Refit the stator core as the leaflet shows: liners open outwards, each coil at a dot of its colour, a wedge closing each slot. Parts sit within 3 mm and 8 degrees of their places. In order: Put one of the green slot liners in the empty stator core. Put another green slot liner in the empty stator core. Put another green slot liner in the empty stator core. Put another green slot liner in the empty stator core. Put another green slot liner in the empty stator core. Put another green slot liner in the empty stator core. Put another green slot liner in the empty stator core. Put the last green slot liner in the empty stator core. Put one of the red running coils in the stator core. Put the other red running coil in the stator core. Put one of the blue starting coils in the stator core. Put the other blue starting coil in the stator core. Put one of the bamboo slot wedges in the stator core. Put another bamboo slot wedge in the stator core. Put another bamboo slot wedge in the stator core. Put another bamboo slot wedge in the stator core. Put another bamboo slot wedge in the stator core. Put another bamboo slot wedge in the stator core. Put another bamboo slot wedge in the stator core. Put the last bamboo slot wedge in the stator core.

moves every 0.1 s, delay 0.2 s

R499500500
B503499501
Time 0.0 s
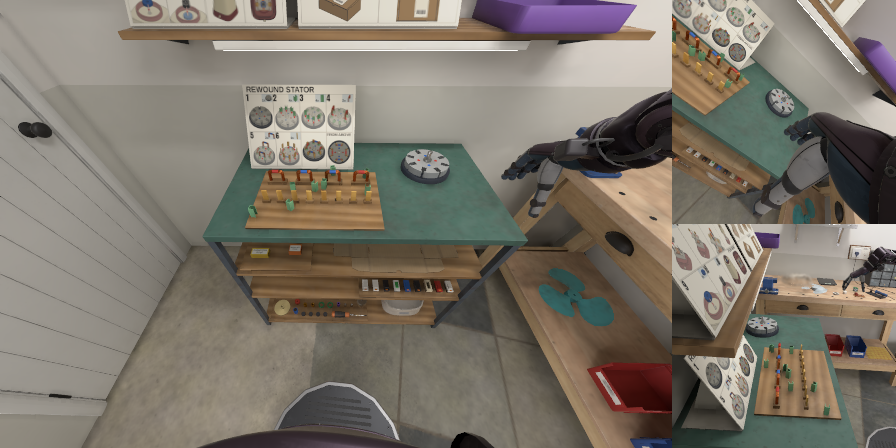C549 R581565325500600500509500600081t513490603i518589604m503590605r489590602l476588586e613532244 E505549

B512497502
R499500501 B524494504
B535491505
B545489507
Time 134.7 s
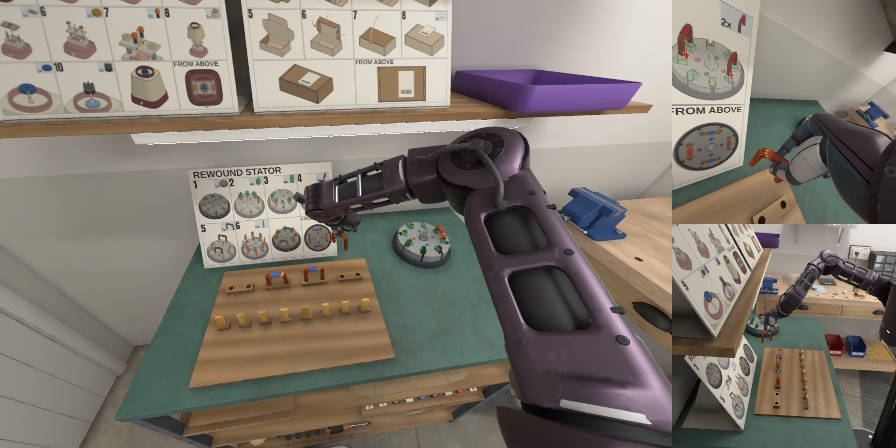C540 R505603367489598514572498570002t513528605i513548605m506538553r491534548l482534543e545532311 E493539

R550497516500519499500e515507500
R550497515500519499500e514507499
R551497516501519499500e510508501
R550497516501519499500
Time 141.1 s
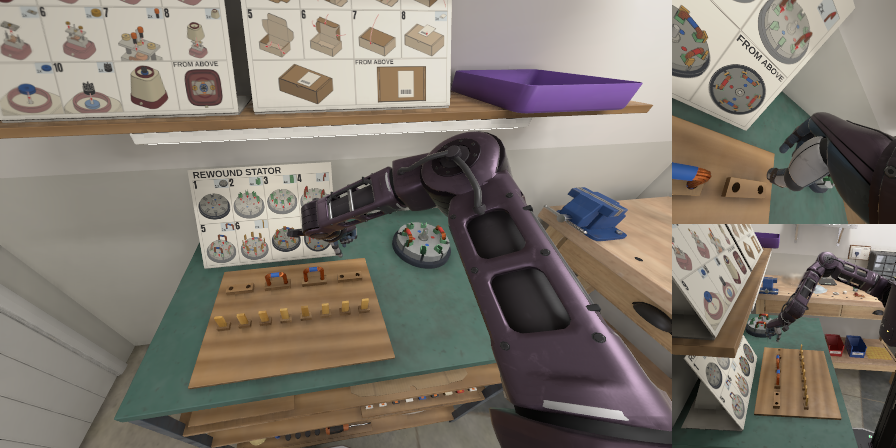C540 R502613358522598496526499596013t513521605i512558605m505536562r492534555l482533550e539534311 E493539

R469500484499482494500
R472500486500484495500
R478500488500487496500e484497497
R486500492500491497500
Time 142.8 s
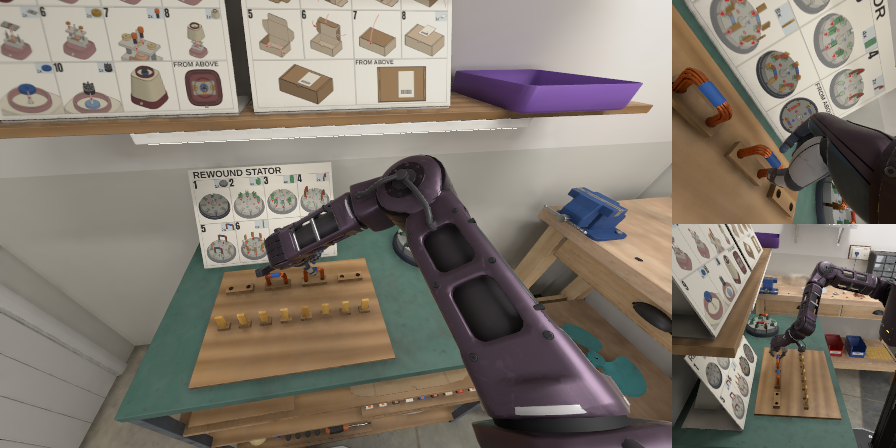C540 R484622350534594504489500599013t513521605i512558605m505536562r492534555l482533550e526542312 E493539

hold
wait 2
Rt500506500i501490500
hold
Rt500505500i501495500
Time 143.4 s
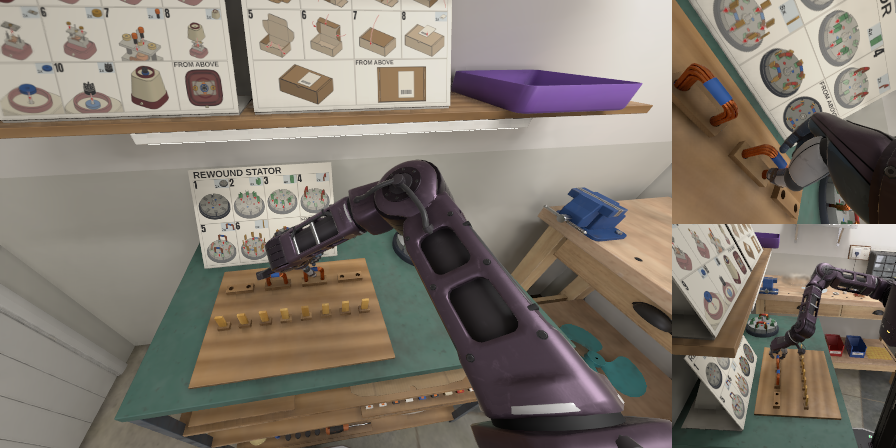C540 R484624350534594504489500599013t513521605i512558605m505536562r492534555l482533550e526543312 E493539

Rt500505500i500497500
Rt500503499i500496499
Rt500507497i501491497m500500498r500500498l500500498
R500495499t501508497i502491497m500500497
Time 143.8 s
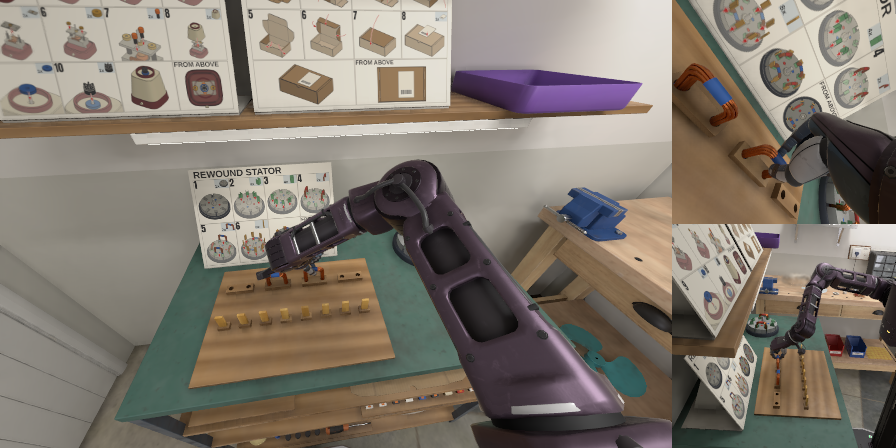C540 R484623350534594504489500599004t513527605i513550606m505537562r492534555l482533550e526543312 E493539

R500488498t501509497r500500498l501500498
R499478498m500500497r500500498l501500498
R499469499r500500498
R508466504m500500497r500500498l500500498e512476495
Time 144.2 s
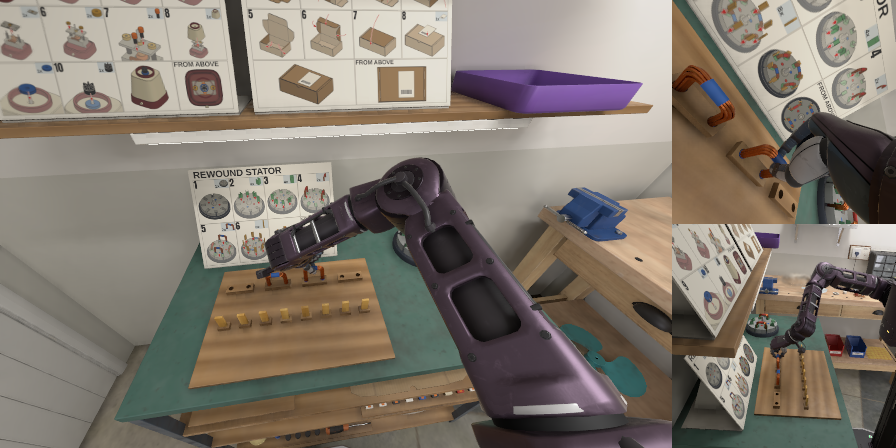C540 R484622350534594504489500599002t513528604i514548605m505537560r492534554l482533548e527542312 E493539

R521467511
R534475519m500500497r500500498l500500498
R543485524
R548494526501500500500e537497499
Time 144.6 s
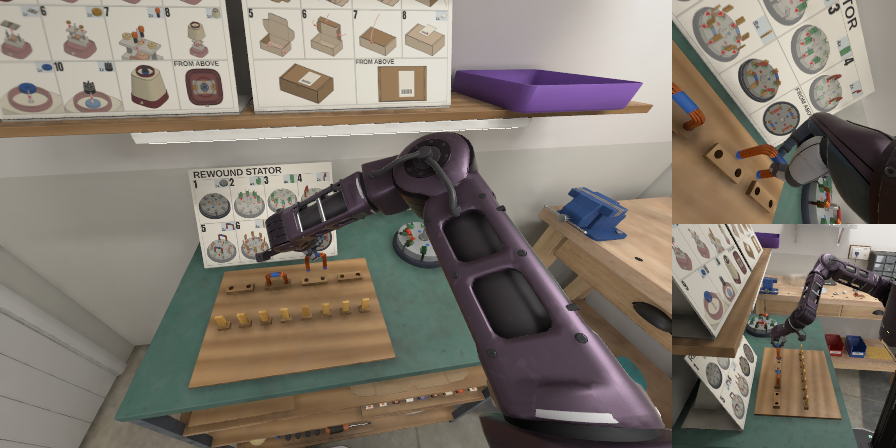C540 R487609352534594504489500599002t513528604i514548605m505537557r492534551l482533546e532533311 E493539

R548497527i501492497m500500498r500501498l500501499e539505499
R548497527e542512498
R548497527e542518497
R548497527501500500500e537515495
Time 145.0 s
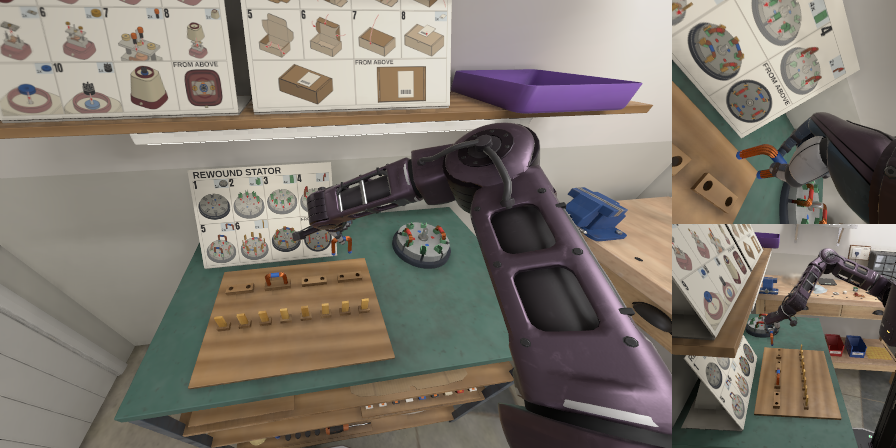C540 R506605363534594505489499599002t513528604i514548605m505537554r492534549l482533544e548532310 E493539

R548496527t501508498m500501499r500501499l500501499e533514494
R547497526e529516494
R548497527e524514494
R548497527502500500500e518510495
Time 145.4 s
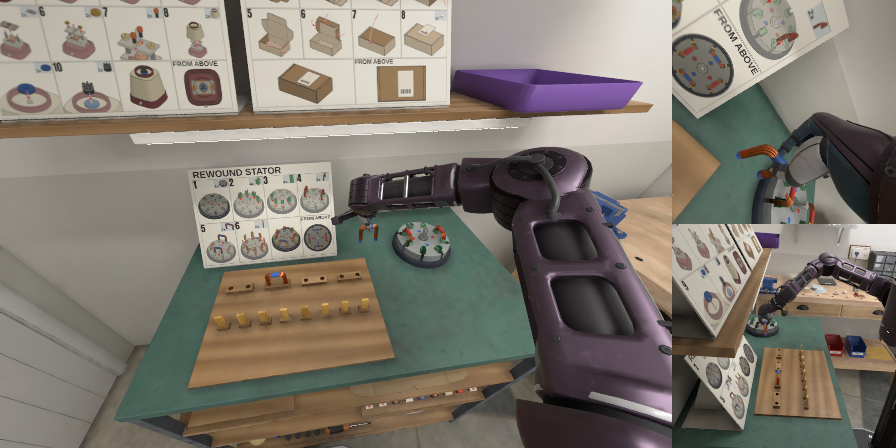C540 R526604374533594505489499599002t513528604i514548605m505537553r492535548l482534544e563538308 E493539

R548496527e513508496
R547496526e508510499
R547496527e503512501
R546499526e499515503
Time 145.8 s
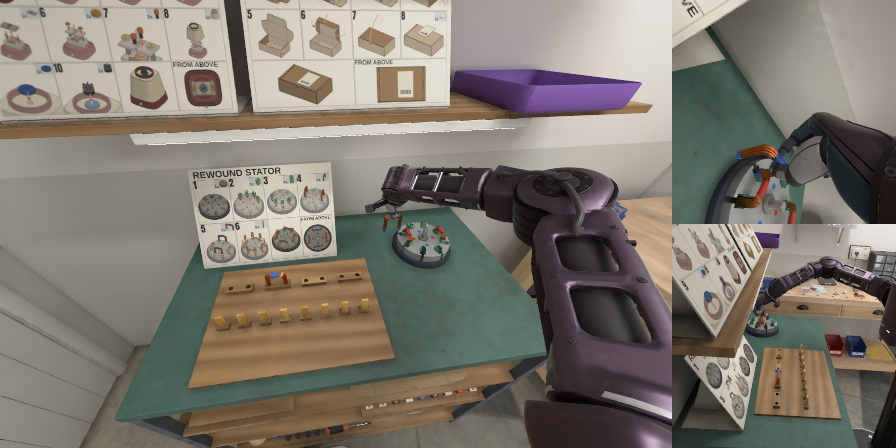C540 R546603386533594506489498599002t513528604i514548605m505538552r492535548l482535543e570543306 E493539

R542504524e493519505
R533510519502500500500
R518514511
R505513503
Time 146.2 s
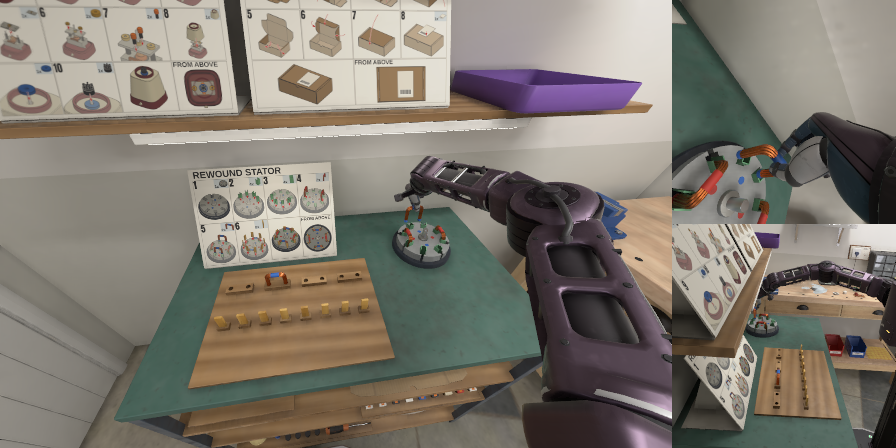C540 R565603397533594506489498599002t513528604i514548605m505538552r492535548l482535543e570549307 E493539

R500507499
hold
hold
hold
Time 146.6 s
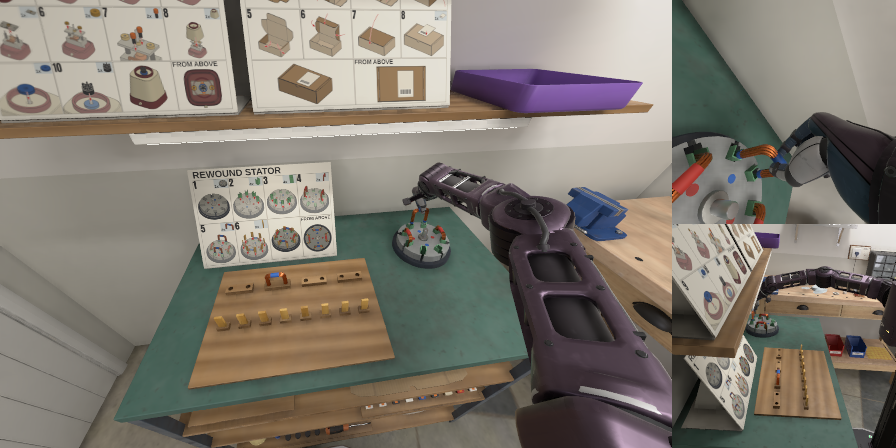C540 R570608400533594507489496599002t513528604i514548605m505538552r492535548l482535543e568554308 E493539

hold
hold
hold
R498498499
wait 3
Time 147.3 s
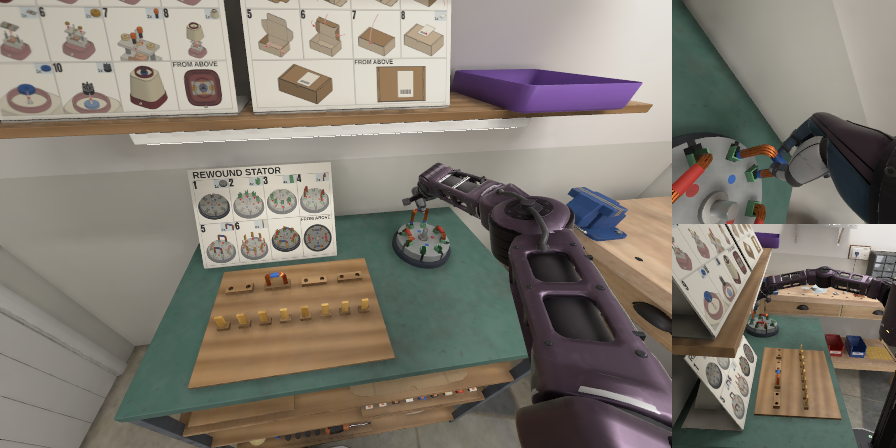C540 R570608400533594507489496599002t513528604i514548605m505538552r492535548l482535543e568554309 E493539

R500500499500502501500
R501501500500503503500
R500502500500503502500
R499503499
R500505499
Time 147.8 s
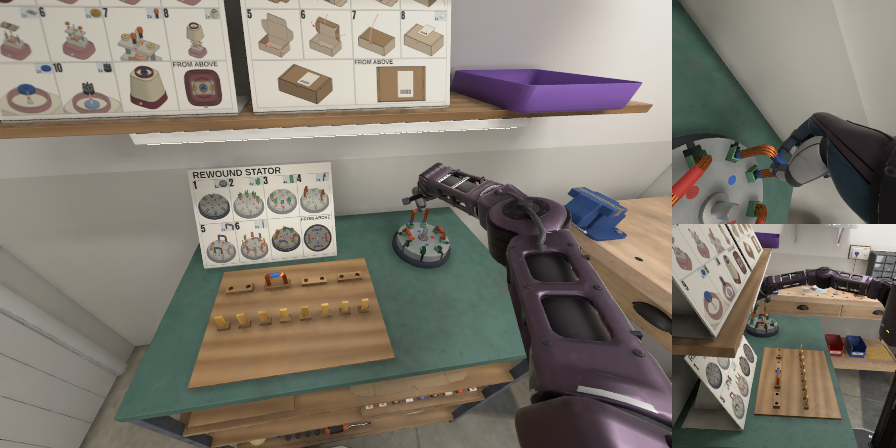C540 R570609400532595507492496600002t513528604i514548605m505538552r492535548l482535543e567555309 E493539

R500507498t502508498r499501499
R499509498
R499511498499500500500
R499513498498500500500
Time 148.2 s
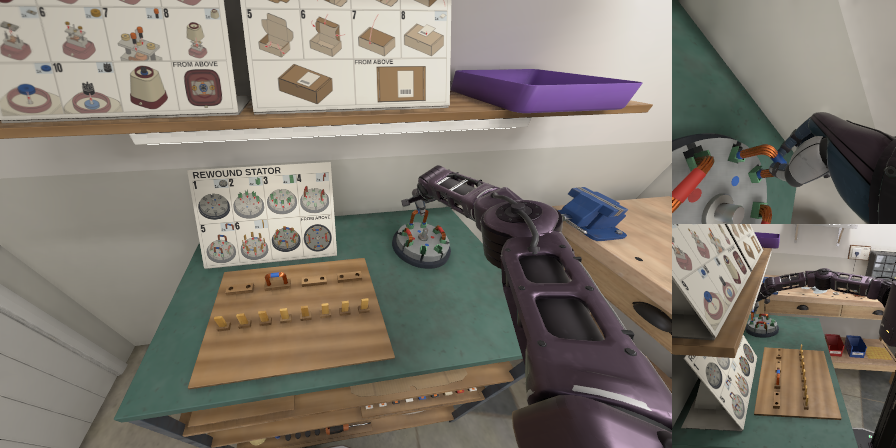C540 R570611401531595506493496600002t513528604i514548605m505538552r492536547l482535543e566556309 E493539

R499513499496500500500t499504499
R499512500495500499500i500497499
R499510499496500499500t498496501i498506502m500499510r501498509l501498507
R499512498t499500500i499502501r501498508
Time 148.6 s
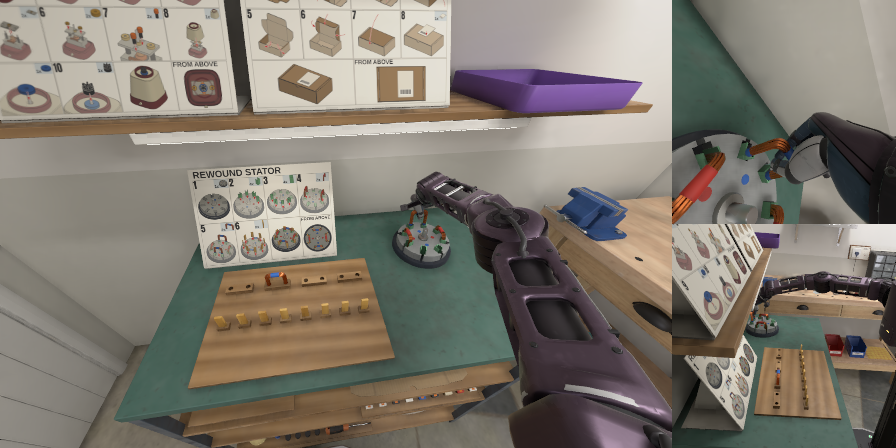C540 R570616400531595503493499600000t515533603i515543603m505538552r491536547l482535543e563560310 E493539

R499514497500500500500t500505499i501496499m500499507r500499504l500499503
Rm500500501r500500498l500500498
Rt500505498m500500499
Rt499495502i499503501m499497507r500500502l500500501
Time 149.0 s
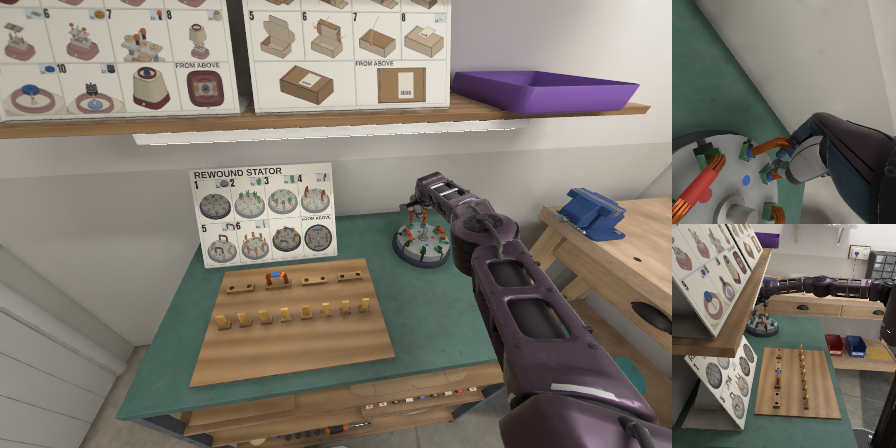C539 R571617402531595502493500600000t513533603i514547605m506538556r492534554l482533549e559563313 E493539

Rm499498511r500500504
Ri498504501l500499502
Rm500499509l500500501
Rm500499508l500500501
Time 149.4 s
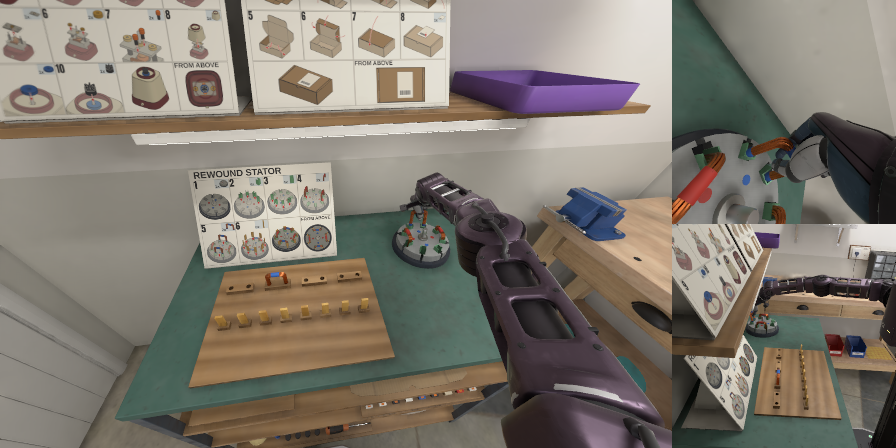C539 R571617402531595502493500600000t513532604i514549606m505537557r492534554l482533548e560563312 E493539

R500501501500500500500i500497499m500499508
Ri500495499m499499508
R500502500i500494499
Ri500496499m500500499
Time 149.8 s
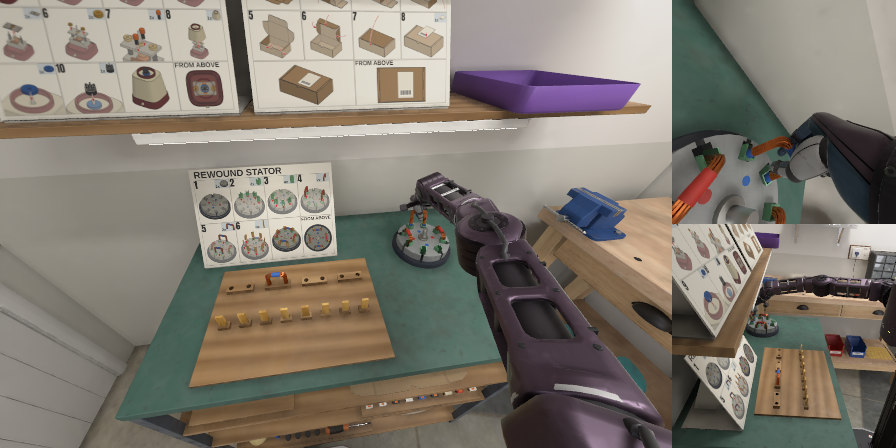C540 R571616402531595502494500600002t512530605i513553606m505536562r492534556l482533549e559563312 E493539

Ri500498499m500501496
hold
Rm500500497
hold
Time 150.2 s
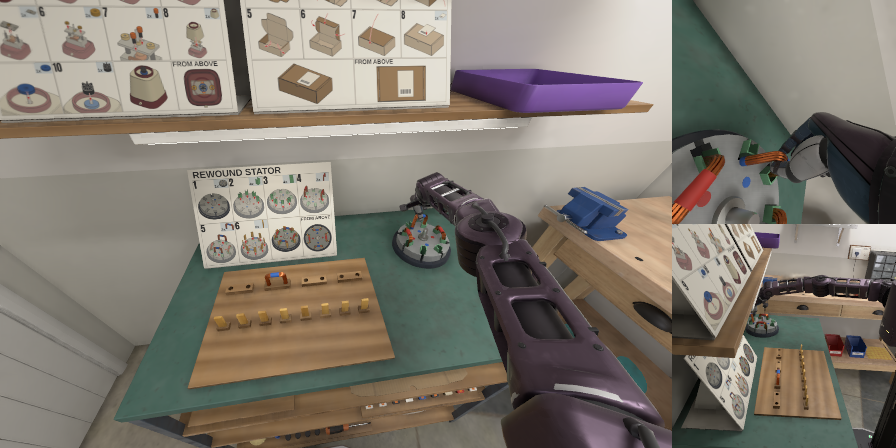C540 R571617401531595502493500600000t512530605i513548605m505536565r492534556l482533549e559563311 E493539

Rt500494499i499506500
Rt501493499i499507500
Rt500494499i499507500
Rt500498500i500503500
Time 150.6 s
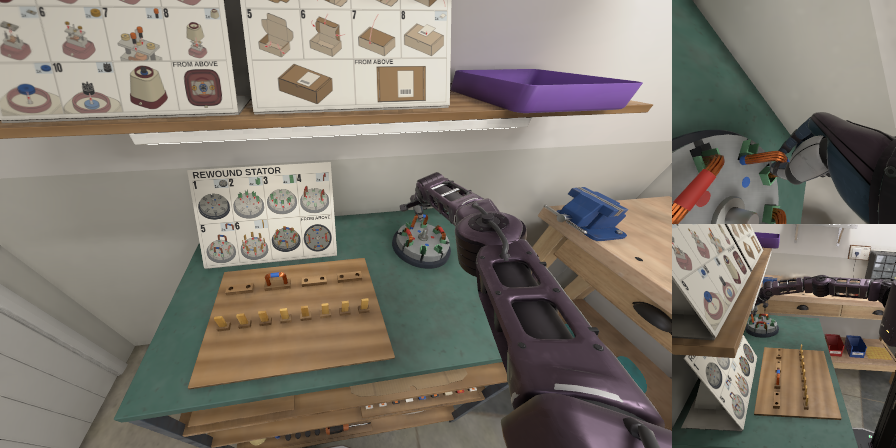C540 R571617401531595502493500600003t512527604i513550605m505537563r492534556l482533549e559563311 E493539

R499499498500499500500i500501500
R501498498502496500500
R502497498504493500500
R503497497505491500500
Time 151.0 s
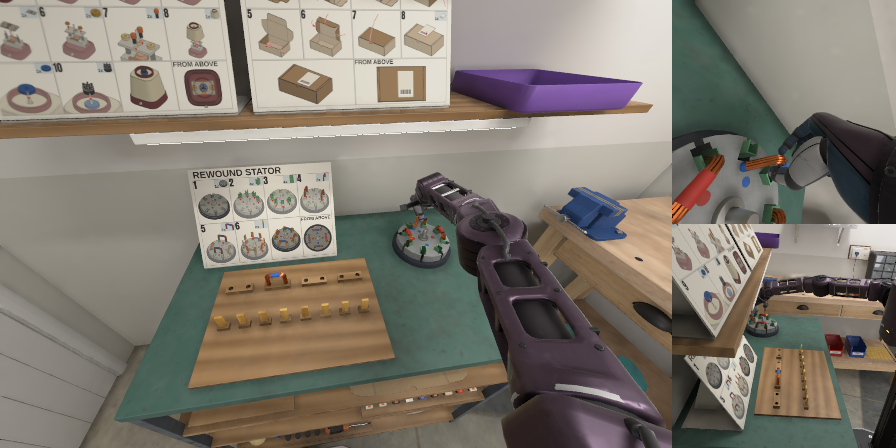C540 R571617401531595503492499600009t513524604i513555605m505537563r492534556l482533549e560563311 E493539

R503497497505490501500
R502497498505490501500
R502498498504492501500
hold
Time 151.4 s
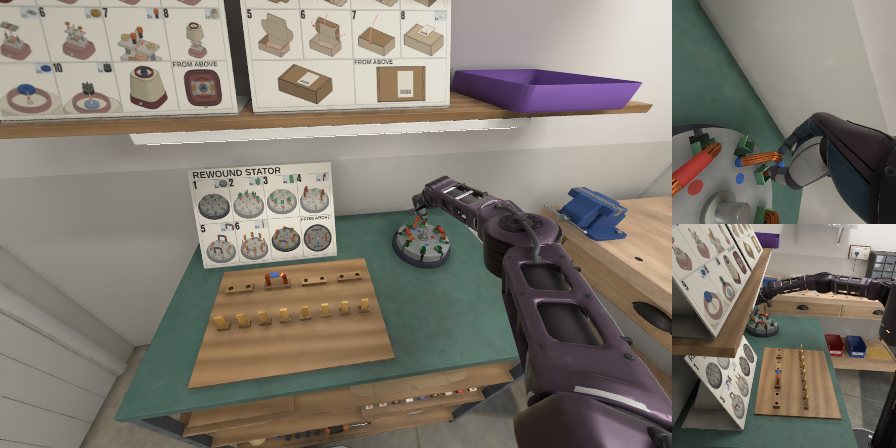C540 R572616401529595513480493598009t513524604i513555605m505537563r492534556l482533549e568561308 E493539

R500499498501498500500
hold
R499499499500500500500
hold
